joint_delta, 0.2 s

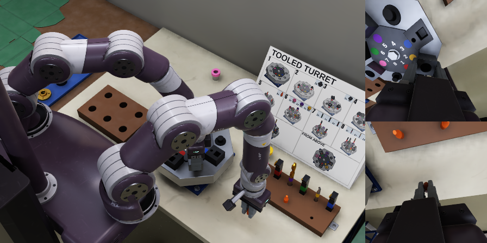R joints 27 48 36 93 1 3 -29, 350 -340 68, 0 0 -100, 1 -100 0, 12. L joints -47 48 31 74 0 28 2, 362 -130 128, 0 0 -100, -71 -70 0, 44. Torso joints 849. Base. Camera -291 -690 1362, 47 43 -77, 64 -77 -4

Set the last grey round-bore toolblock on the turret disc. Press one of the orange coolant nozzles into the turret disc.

R500500500500500500500494 L500506501496500496501488 B500500500
